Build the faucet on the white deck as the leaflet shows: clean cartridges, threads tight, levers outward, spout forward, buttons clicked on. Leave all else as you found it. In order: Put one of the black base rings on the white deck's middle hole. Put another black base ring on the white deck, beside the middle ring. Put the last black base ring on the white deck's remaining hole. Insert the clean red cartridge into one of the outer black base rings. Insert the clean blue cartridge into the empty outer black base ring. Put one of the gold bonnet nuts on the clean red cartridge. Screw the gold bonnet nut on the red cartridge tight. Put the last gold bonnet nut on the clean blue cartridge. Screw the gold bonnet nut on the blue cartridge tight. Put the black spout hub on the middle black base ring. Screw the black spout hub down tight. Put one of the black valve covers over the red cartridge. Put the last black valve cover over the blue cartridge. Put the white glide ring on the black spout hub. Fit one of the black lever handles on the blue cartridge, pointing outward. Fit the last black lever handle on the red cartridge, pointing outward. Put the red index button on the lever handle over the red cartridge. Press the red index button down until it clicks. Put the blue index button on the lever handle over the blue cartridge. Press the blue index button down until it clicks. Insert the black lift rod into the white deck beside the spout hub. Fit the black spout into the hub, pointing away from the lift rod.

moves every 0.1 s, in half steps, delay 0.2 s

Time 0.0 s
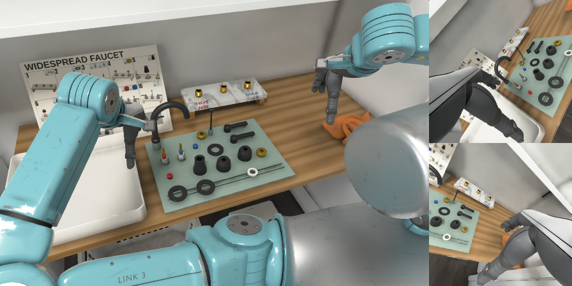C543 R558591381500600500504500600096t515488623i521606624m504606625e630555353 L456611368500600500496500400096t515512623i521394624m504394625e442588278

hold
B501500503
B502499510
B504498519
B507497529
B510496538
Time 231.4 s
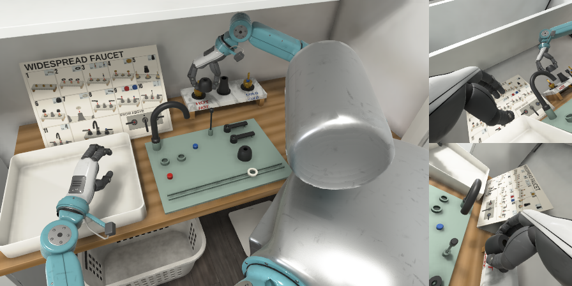C543 R491633465500600499401500511042t515518624i522574625m504576625e581609453 L431639378516552584508584447040t515481624i521425625m504426625e453652263

R479524568503524500500
R487528541503516500500
R495522518
hold
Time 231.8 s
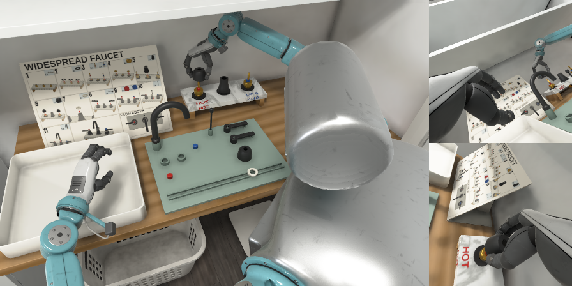C543 R486635484500600499406500533042t515518624i522574625m504575625e573607452 L431639378516552584508584447040t515481624i521425625m504426625e453652263

hold
hold
R497502500500500497500
R497506500501500496500
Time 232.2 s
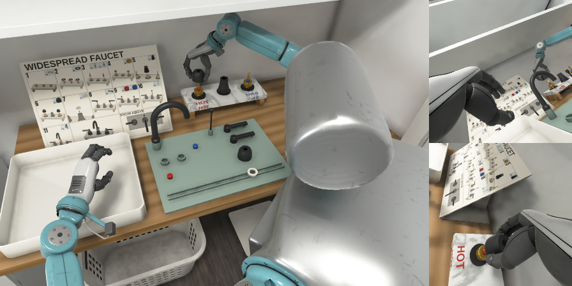C543 R485638486500600500407500536042t516518624i522574625m504575625e572608452 L431638378516552584508584447040t515481624i521425625m504426625e453652263

R499510499
R501516499
R501524501
R500530500
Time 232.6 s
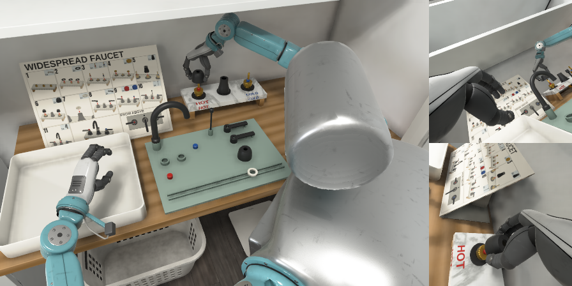C543 R485639486502600501407502536042t516518624i522574625m504575625e571609452 L431639378516551584508584447040t515481624i521425625m504426625e453652263

R500534500
R500536500
R500538500
R500538500
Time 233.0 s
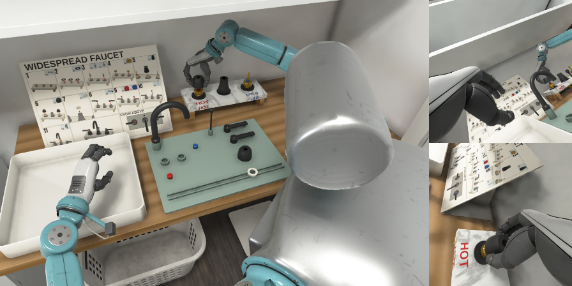C543 R485645486502600501407501536042t516518624i522574625m504575625e572611452 L431639378516552584508584447040t515481624i521425625m504426625e453652263

R500534500
R500526500
R501516499
hold
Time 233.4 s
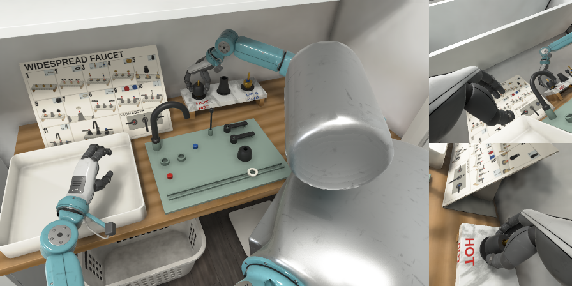C543 R485653486502600501407501536042t516518624i522574625m504575625e573615452 L431639378516552584508584447040t515481624i521425625m504426625e453652263

hold
hold
R499502501499498499500t500508499i499495499m500497499
Rt499500500i500499500m500499500
Rt500499500i500501500m500501500
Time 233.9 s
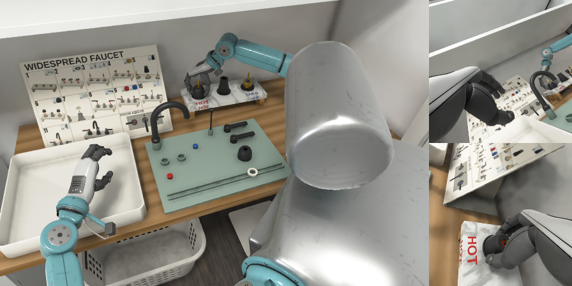C543 R485655486502600501407501536042t516518624i522574625m504575625e573615452 L431639378516551584508584447040t515481624i521425625m504426625e453652263

R500496500501502499500t500499500i500502500m500502500
R500478500t500499500i500503500m500503500
R500456497500500500500t500498500i500503500m500503500
R504440490499492501500t500493500i500508500m500507500e504472501
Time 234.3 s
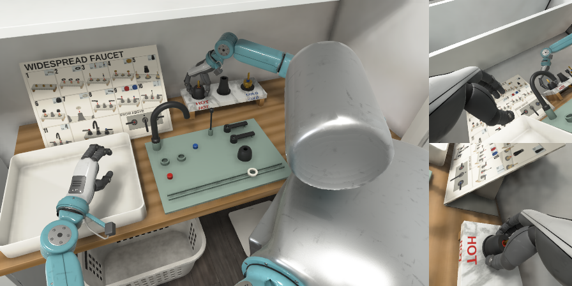C543 R485655486503600500407502536046t515516625i522576625m504577625e572615452 L431639378516552584508584447040t515481624i521425625m504426625e453652263

R512434480500484500500t500494500
R526440461500476500500
R536452440500468500500
R545468426499464501500
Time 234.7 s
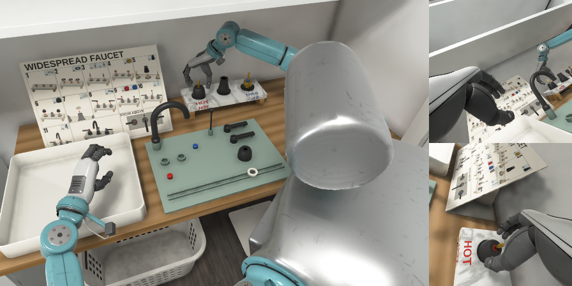C543 R486643484502600501405502531058t515511625i522583625m504583625e573610452 L431638378516551584508584447040t515481624i521425625m504426625e453652263

R548482420499462501500i499500500
R551492417497460500500
R551498417499460499500
R551504417499460499500
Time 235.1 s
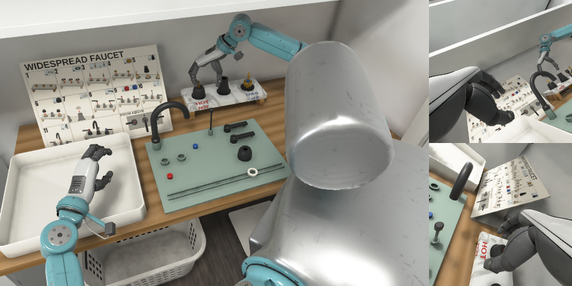C543 R494636470501600502400501507060t515509625i521584625m504584625e584610453 L431639378516551584508584447040t515481624i521425625m504426625e453652263

R549508416497460500500e550498494
R549514416497460500500
R549516419497460500500
R549522419497460500500
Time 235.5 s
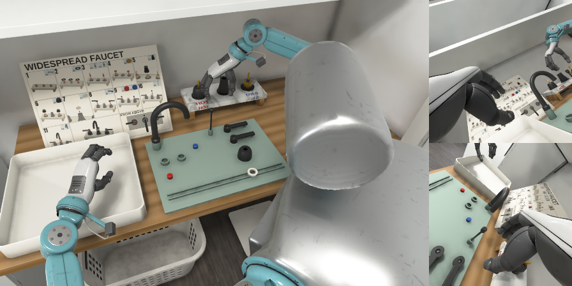C543 R505636453501600502402501478061t515509625i521584625m504584625e595610452 L431639378516551584508584447040t515481624i521425625m504426625e453652263

R549526419497460500500
R548532417497460500500
R547540422497462500500
R542552429497464500500
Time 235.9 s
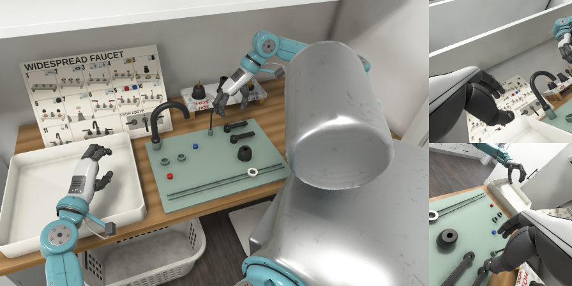C543 R515640436500600501413501451061t515509625i521584625m504584625e604610450 L431639378516551584508584447040t515481624i521425625m504426625e453652263

R535562441499468499500
R523560461499476499500
R513548482499484499500
R504528493
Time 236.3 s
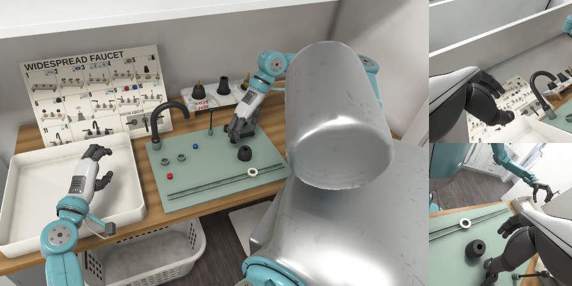C543 R524651421500600501429500430061t515509625i521584625m504584625e609612448 L431639378516551584508584447040t515481624i521425625m504426625e453652263

hold
hold
hold
hold
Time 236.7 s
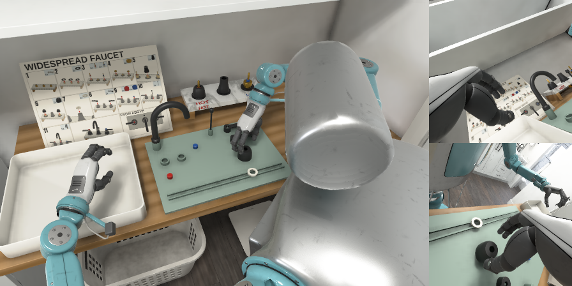C543 R526657418500600500434500425061t515509625i521584625m504584625e610613448 L431639378516552584508584447040t515481624i521425625m504426625e453652263

R500516503
R500532503
R500542500
R500542500
R500538500
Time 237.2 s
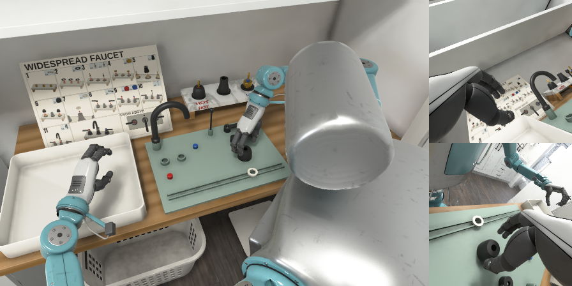C543 R526661418500600500434500425061t515509625i521584625m504584625e610614448 L431639378516551584508584447040t515481624i521425625m504426625e453652263

R500528500
R500516500
hold
hold
